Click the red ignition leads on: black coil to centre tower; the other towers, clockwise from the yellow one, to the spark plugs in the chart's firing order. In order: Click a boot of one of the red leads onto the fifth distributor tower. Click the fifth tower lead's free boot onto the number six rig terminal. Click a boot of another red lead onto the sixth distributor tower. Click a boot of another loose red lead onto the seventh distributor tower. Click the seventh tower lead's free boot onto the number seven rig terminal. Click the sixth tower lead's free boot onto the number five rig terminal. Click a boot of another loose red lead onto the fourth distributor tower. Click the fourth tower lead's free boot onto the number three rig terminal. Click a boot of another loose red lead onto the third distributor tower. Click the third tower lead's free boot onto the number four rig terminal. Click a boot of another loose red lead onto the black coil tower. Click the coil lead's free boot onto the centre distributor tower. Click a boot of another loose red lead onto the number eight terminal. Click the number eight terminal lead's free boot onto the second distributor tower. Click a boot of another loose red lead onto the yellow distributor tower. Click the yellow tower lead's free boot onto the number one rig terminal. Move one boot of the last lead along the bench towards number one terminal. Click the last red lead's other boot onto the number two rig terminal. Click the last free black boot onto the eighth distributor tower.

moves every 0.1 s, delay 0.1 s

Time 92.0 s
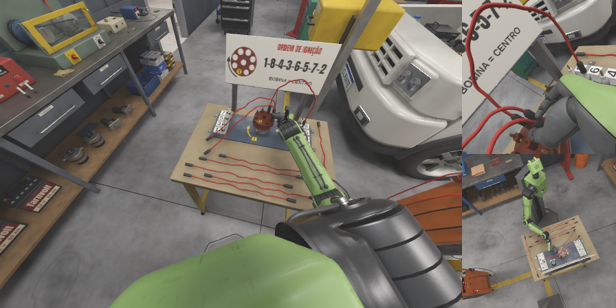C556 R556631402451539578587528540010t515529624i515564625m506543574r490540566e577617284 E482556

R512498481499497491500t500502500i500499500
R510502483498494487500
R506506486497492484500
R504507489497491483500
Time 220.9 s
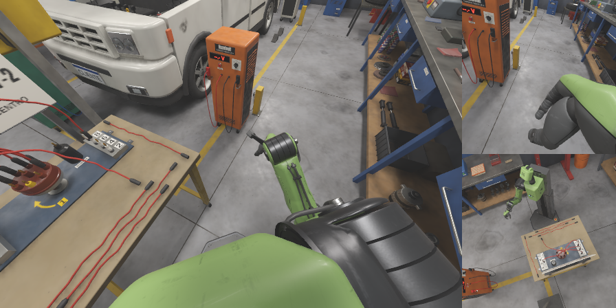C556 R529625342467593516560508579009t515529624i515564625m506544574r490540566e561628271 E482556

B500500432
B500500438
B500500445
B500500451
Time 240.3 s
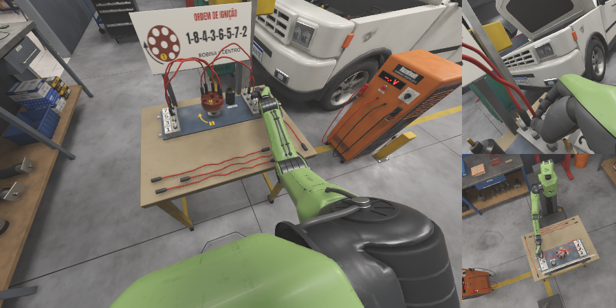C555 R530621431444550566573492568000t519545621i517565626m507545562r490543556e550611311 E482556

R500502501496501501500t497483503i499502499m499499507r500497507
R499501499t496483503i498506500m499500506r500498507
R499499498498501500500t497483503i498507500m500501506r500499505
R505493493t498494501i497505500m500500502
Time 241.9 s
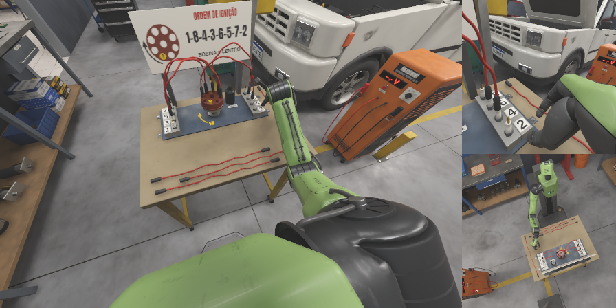C556 R544615402476590536566488574014t515527625i515568626m506544574r490540566e560612305 E482556

R517522455493488480500t500503500i500497500m500500501r500500501
R516521452492486480500t501513497i501488497m500500499r500500499
R515520450491485479500t499498500i499502500m500500501r500500501
R513518448491484479500t499496501i499503501
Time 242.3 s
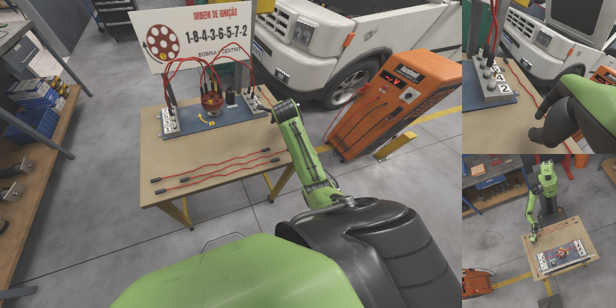C556 R552625383498597524547480586004t516533624i516561625m506543574r490540566e572617291 E482556

R511516447491483480500
R509513445491482480500t500497501
R507511445490481481500
R505508448490481482500
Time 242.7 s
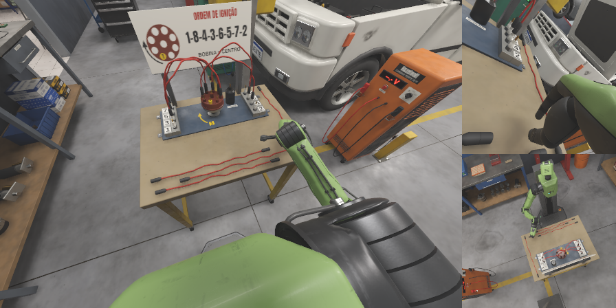C556 R558631360523596514519482597009t515529625i515564626m506544574r490540566e585616275 E482556

R503505453491483484500
R501503459492485487500
R500502467493487490500
R500501480496492494500
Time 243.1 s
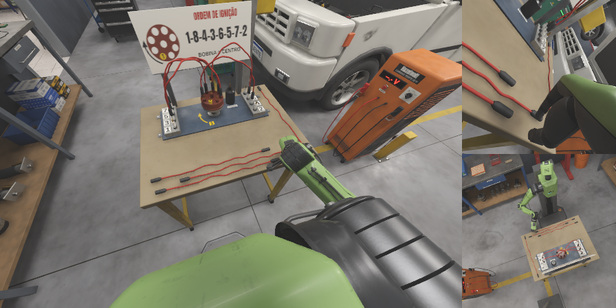C556 R561633340542590511490493599009t515529625i515564626m507544574r490540566e595612262 E482556

hold
hold
hold
hold
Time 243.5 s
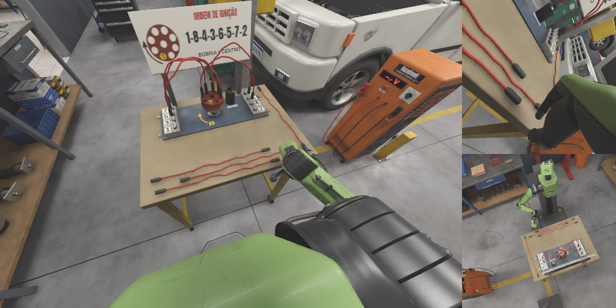C556 R561633335546588511483497598009t515529625i515564626m507544574r490540566e597610259 E482556

B500500501
B500500510
B500500522
B500500529
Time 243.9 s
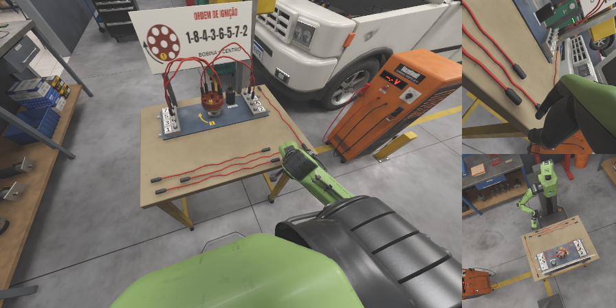C556 R561633335546588511483497598009t515529625i515564626m507544574r490540566e597610260 E482556

B500500523
R499500500 B504500512
R500500499 B517500510
B532500516
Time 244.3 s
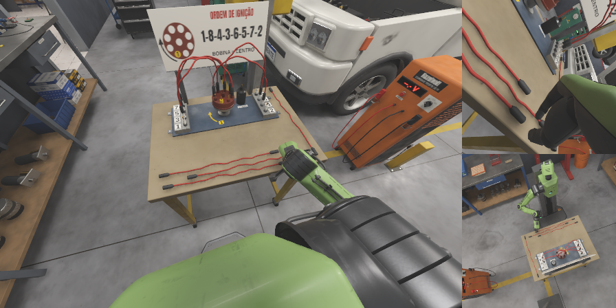C556 R561633335546588511483497599009t515529625i515564626m507544574r490540566e597610259 E482556

B540501522
B536501521
B522500513
hold
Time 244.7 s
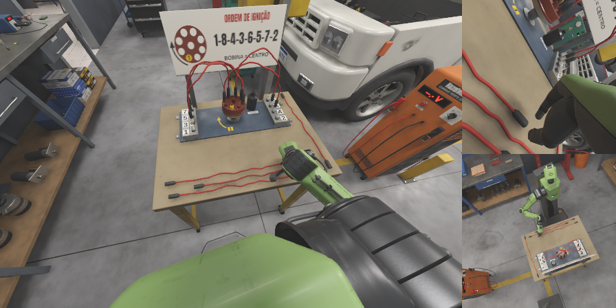C556 R561633334546588510483497599009t515529625i515564626m507544574r490540566e598610257 E482556

hold
hold
hold
hold
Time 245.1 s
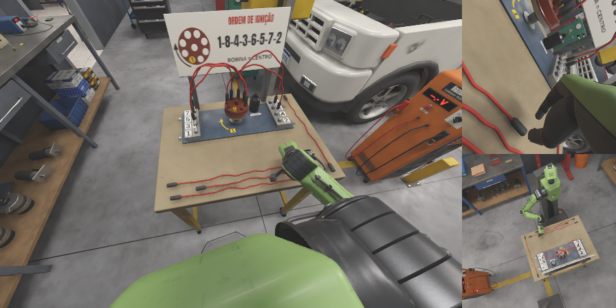C555 R561633335545588511483497598009t515529625i515564626m507544574r490540566e597610260 E482556

hold
hold
hold
hold
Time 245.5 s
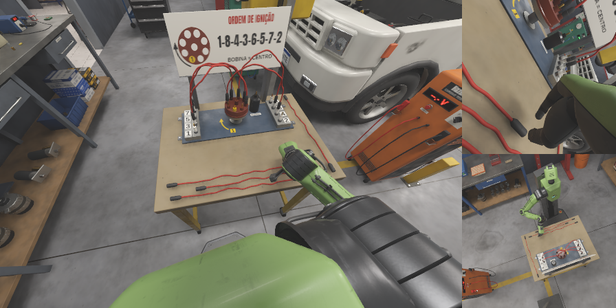C556 R561633335545588511483497598009t515529625i515564626m506544574r490540566e597610259 E482556

R508504503499500497500
R515507505498500494500
R513506504
R505502502
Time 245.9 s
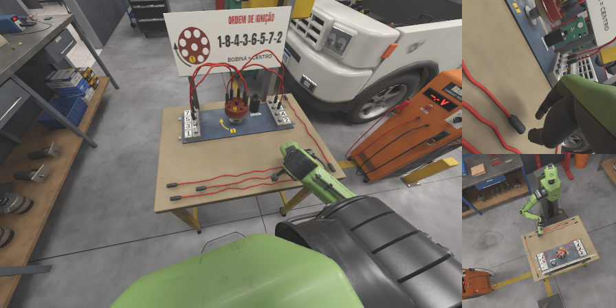C556 R563634336548587510483498599009t515529625i515564626m506544574r490540566e599609260 E482556

hold
hold
hold
R493507499499500503500t500498500i500502500
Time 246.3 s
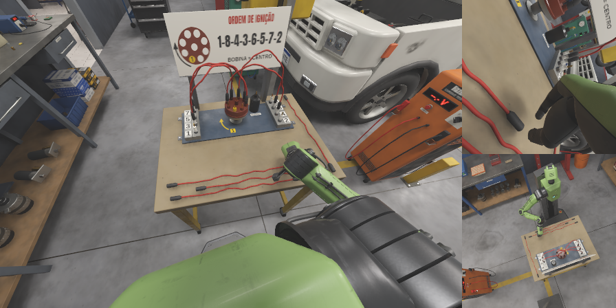C556 R566635336550586509483500599009t515529625i515564626m506544574r490540566e600608260 E482556

R487514497498499506500
R488517497499499506500i500502500
R494516499499499504500
R498514500499500503500
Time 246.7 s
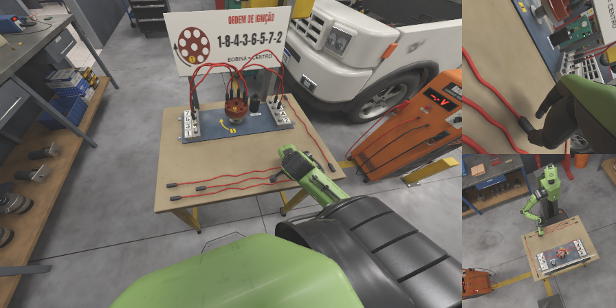C556 R562640336545589508482500598012t515528625i515565626m506544575r490540566e596611257 E482556

R500511500
R500506499500500501500
hold
hold
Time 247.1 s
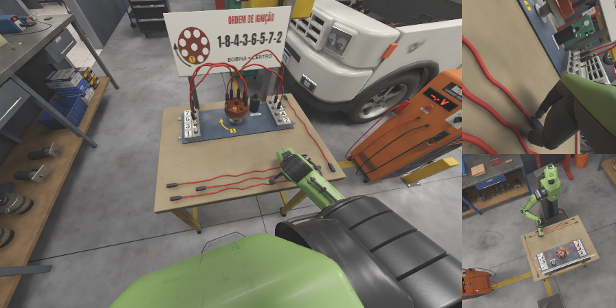C556 R561644335542590507482500598012t515528625i515566626m506544575r490540566e595612255 E482556

Rt500505500i500495500
Rt500506500i500494500
Rt500506500i500494500
Rt500505500i501494500
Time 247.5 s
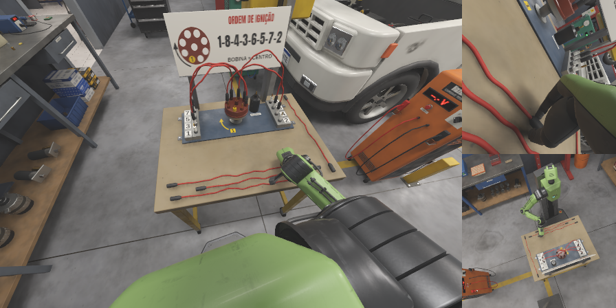C556 R561644335542590507482500598009t515530625i515563626m507544574r490540566e595612255 E482556

Rt500501499i500497499
Rt501509497i502489496m500500498r500500498
Rt502518493i503482492m500500497r500500497
Rt503524491i504479491m500500497r500500497
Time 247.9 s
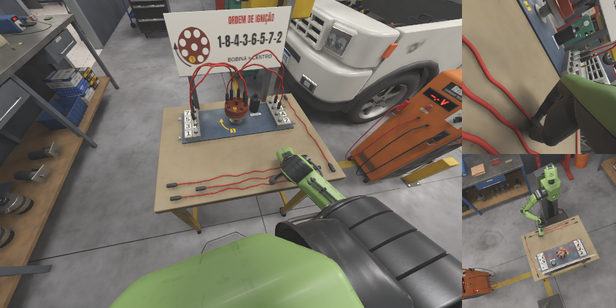C556 R561644335542590507482500598004t515532625i516560626m506544574r490540566e595612255 E482556

Rm500500497r500500497
Rm500500497r500500497
Ri502479491m500500497r500500497
Rt503522492m500500497r500500497
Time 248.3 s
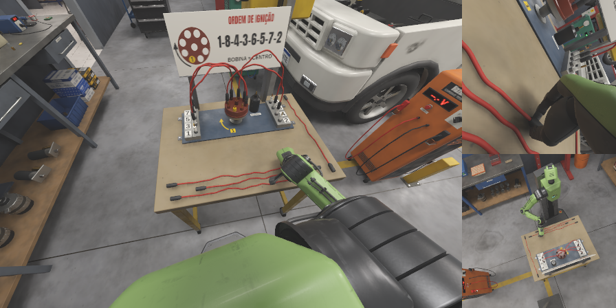C556 R561644336542590508482500598001t515534624i519558625m507544570r490540562e595612255 E482556

hold
R500500500t505522492m500500497r500501497
hold
Rt506521492m500500497r500501498
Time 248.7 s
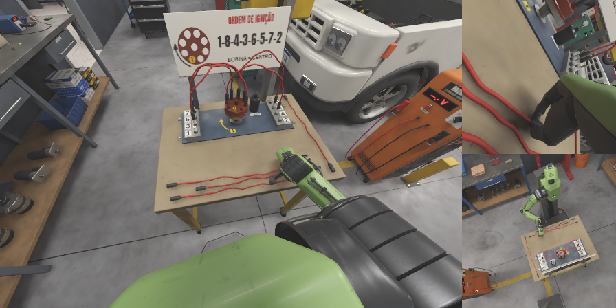C556 R561644336542590508482500598001t514535624i520558625m507544567r490540559e595612255 E482556

hold
Rt506521492m500501498r500501499
Rt503511497i499488496m500501500
Rt499500500i500499500m500500501r500500501
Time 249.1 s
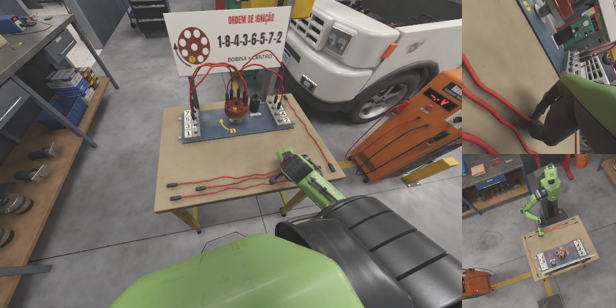C556 R561644336542590508482500598001t515535624i520558625m507544564r490542556e595612255 E482556

R499501500t499499500i500501500r500499501
Rt500498500i501503500
Rt501497500i501504500
Rt501496500i500507500m500499503r500499502
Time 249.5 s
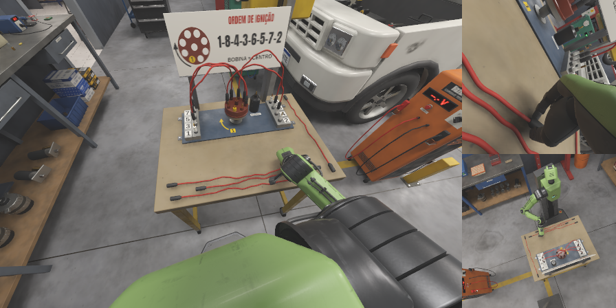C556 R561644336542590508482500598005t514532624i520559626m507544564r490541557e595612255 E482556

Rt501496499i498508500m500499506r500499505
Rt500498500i495508500m500500506r500499506
Rt500499500i495505500m500500506r500500505
Ri496501500r500500504
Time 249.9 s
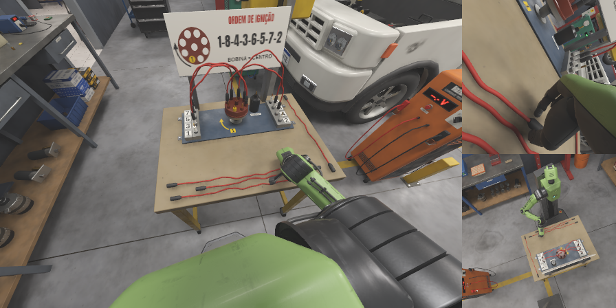C556 R561644335542590507482500598011t515528624i519566625m507543569r490540561e595612255 E482556

Rt500506500i499497500m500500503
Rt500505500i500496500
Rt500505500i500495500
Rt500504500i500495500
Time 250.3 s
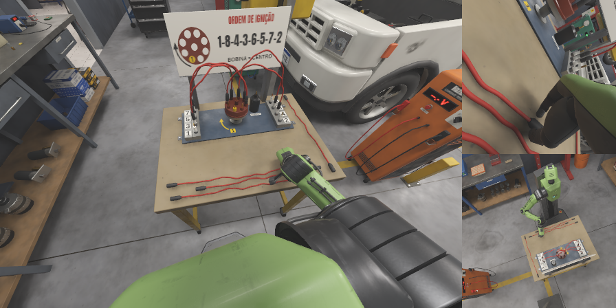C556 R561644335542590507482500598010t515530624i515567625m507543574r490540565e595612255 E482556

Rt500504500i500495500
Rt500504500i500495500
Rt500501500i500498500
Rt501509497i501491497m500500499r500500499
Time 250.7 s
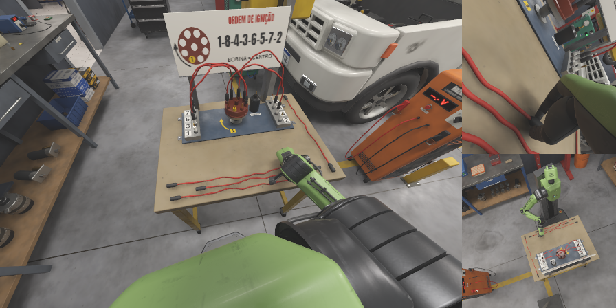C556 R561644335542590507482500598003t515534625i515562626m507543574r490540566e595612255 E482556

Rt502517493i503483493m500500497r500500497
Rt503522491i504478491
Rm500500497r500500497
Rm500500497r500500497
